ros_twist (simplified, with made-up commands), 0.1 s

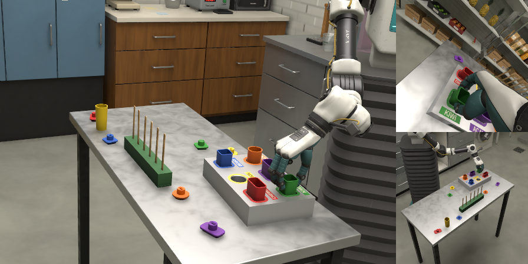R 582 -266 78, 1 -3 -100, 58 -81 3, 29, tips 15 25 124, 23 69 125, 6 69 125, -10 43 56, -22 42 51. Base. Camera 1763 -251 641, -91 -19 -36, -24 97 7

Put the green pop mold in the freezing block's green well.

twist: {linear: {x: 0.000, y: 0.002, z: -0.006}, angular: {x: 0.00, y: 0.00, z: 0.00}}
gripper: {position: 0.015}
thumb: {thumb_x: 0.000, thumb_y: 0.000, thumb_z: 0.000}
index: {index_x: 0.000, index_y: 0.000, index_z: 0.000}
middle: {middle_x: 0.000, middle_y: 0.000, middle_z: 0.000}
ring: {ring_x: 0.000, ring_y: 0.000, ring_z: 0.000}
little: {little_x: 0.000, little_y: 0.000, little_z: 0.000}
cmd_vel: {linear: {x: 0.000, y: 0.000}, angular: {z: 0.00}}
